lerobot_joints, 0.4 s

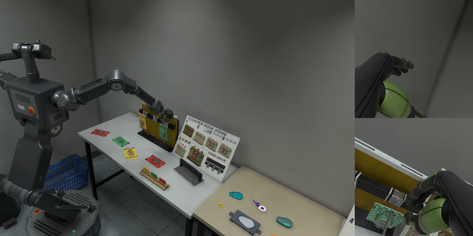R joints -29 126 -28 82 -137 -15 -79, 466 -613 1014, 18 9 -98, 93 -35 13, 11, tips 15 34 124, 24 60 126, 6 60 125, -10 40 66, -21 39 60. L joints 13 107 23 140 53 -76 132, 427 330 1335, 83 -22 -51, -43 -83 -35, 96, tips 15 12 123, 21 -106 124, 4 -106 125, -13 -107 122, -28 -104 102. Torso joints 472. Base. Camera -841 -1267 1829, 81 35 -47, 42 -90 5
{"right_j1.pos": -29.1, "right_j2.pos": 125.8, "right_j3.pos": -27.6, "right_j4.pos": 82.0, "right_j5.pos": -136.7, "right_j6.pos": -14.9, "right_j7.pos": -78.8, "right_grip.pos": 12, "right_thumb_x.pos": 15.0, "right_thumb_y.pos": 33.6, "right_thumb_z.pos": 124.4, "right_index_x.pos": 23.9, "right_index_y.pos": 60.4, "right_index_z.pos": 125.6, "right_middle_x.pos": 6.1, "right_middle_y.pos": 59.7, "right_middle_z.pos": 125.0, "right_ring_x.pos": -10.2, "right_ring_y.pos": 40.1, "right_ring_z.pos": 65.7, "right_little_x.pos": -21.4, "right_little_y.pos": 39.1, "right_little_z.pos": 59.6, "left_j1.pos": 13.4, "left_j2.pos": 107.1, "left_j3.pos": 22.6, "left_j4.pos": 140.4, "left_j5.pos": 52.8, "left_j6.pos": -76.3, "left_j7.pos": 132.1, "left_grip.pos": 100, "left_thumb_x.pos": 15.0, "left_thumb_y.pos": 12.0, "left_thumb_z.pos": 123.1, "left_index_x.pos": 21.1, "left_index_y.pos": -105.6, "left_index_z.pos": 124.2, "left_middle_x.pos": 4.0, "left_middle_y.pos": -106.2, "left_middle_z.pos": 125.3, "left_ring_x.pos": -12.6, "left_ring_y.pos": -106.9, "left_ring_z.pos": 121.5, "left_little_x.pos": -28.2, "left_little_y.pos": -104.4, "left_little_z.pos": 102.2, "t1.pos": 471.9, "forward.pos": 0.0, "left.pos": 0.0, "turn_left.pos": 0.0}

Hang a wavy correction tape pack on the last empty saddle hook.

{"right_j1.pos": -29.2, "right_j2.pos": 125.8, "right_j3.pos": -27.5, "right_j4.pos": 82.0, "right_j5.pos": -136.7, "right_j6.pos": -14.8, "right_j7.pos": -78.8, "right_grip.pos": 12, "right_thumb_x.pos": 15.0, "right_thumb_y.pos": 34.3, "right_thumb_z.pos": 124.4, "right_index_x.pos": 24.0, "right_index_y.pos": 60.8, "right_index_z.pos": 125.6, "right_middle_x.pos": 6.2, "right_middle_y.pos": 59.7, "right_middle_z.pos": 125.1, "right_ring_x.pos": -10.4, "right_ring_y.pos": 40.3, "right_ring_z.pos": 65.8, "right_little_x.pos": -21.0, "right_little_y.pos": 39.1, "right_little_z.pos": 59.0, "left_j1.pos": 13.5, "left_j2.pos": 107.1, "left_j3.pos": 22.6, "left_j4.pos": 140.4, "left_j5.pos": 52.8, "left_j6.pos": -76.3, "left_j7.pos": 132.1, "left_grip.pos": 96, "left_thumb_x.pos": 15.0, "left_thumb_y.pos": 11.9, "left_thumb_z.pos": 123.1, "left_index_x.pos": 18.1, "left_index_y.pos": -105.7, "left_index_z.pos": 124.2, "left_middle_x.pos": 4.0, "left_middle_y.pos": -73.2, "left_middle_z.pos": 119.3, "left_ring_x.pos": -12.6, "left_ring_y.pos": -86.9, "left_ring_z.pos": 122.5, "left_little_x.pos": -27.2, "left_little_y.pos": -96.4, "left_little_z.pos": 106.2, "t1.pos": 471.9, "forward.pos": 0.0, "left.pos": 0.0, "turn_left.pos": 0.0}
